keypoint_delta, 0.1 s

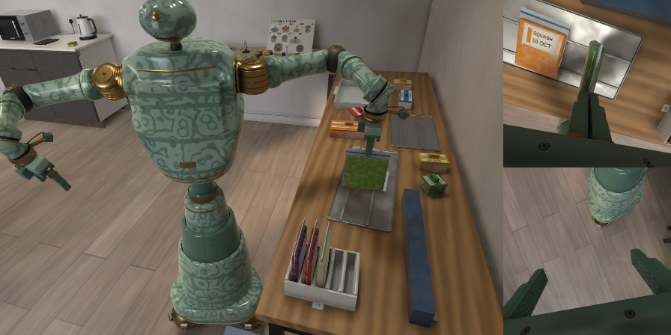R -666 608 883, 16 94 31, 89 0 -47, 110. L 352 593 965, 3 99 10, -29 11 -95, 2. Base. Camera 1702, -3 55 83, 100 6 0

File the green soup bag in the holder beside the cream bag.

R500500500 L506464520495498482493503474 B500500500
